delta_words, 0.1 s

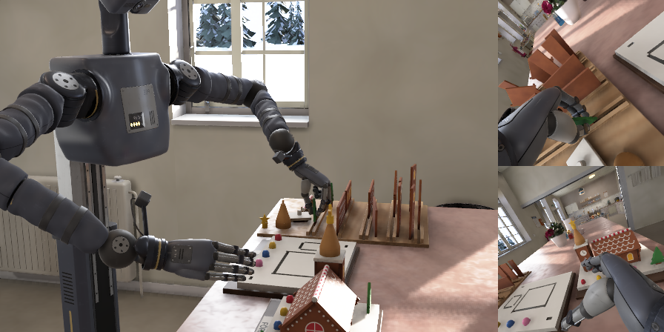R -53 456 1210, 57 44 69, 81 -20 -55, 96, tips 15 -12 123, 21 106 124, 4 106 125, -13 107 122, -28 104 102. L 182 522 1756, 0 100 0, -95 0 31, 4, tips 15 -35 125, 24 -56 125, 7 -54 126, -10 -41 66, -21 -39 59. Base. Camera 1480, 0 22 98, 100 2 0

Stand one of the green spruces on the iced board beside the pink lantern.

R right 0i500500500r500500500 L right 0 close 1t500501500i500505500m500500499r500500500l500500500 B500500500
